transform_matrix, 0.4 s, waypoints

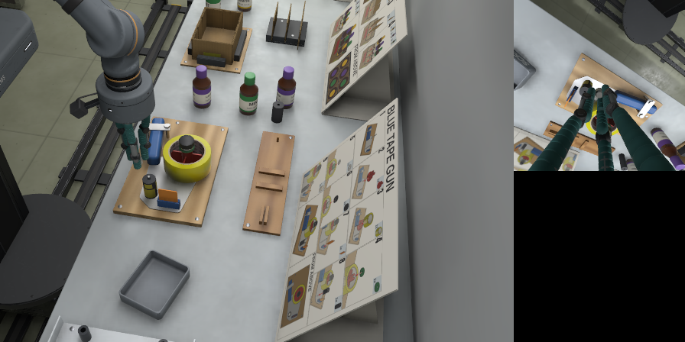R 504 -155 101, 1 0 -100, -96 26 -1, 17. Camera 816 -859 899, -6 67 -74, 99 15 6
matrix: -0.262 -0.965 0.013 0.504 -0.965 0.262 0.001 -0.155 -0.004 -0.012 -1.000 0.101; gripper: 0.017

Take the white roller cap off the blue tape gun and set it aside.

matrix: -0.460 -0.888 0.010 0.485 -0.888 0.461 0.005 -0.137 -0.009 -0.007 -1.000 0.046; gripper: 0.000
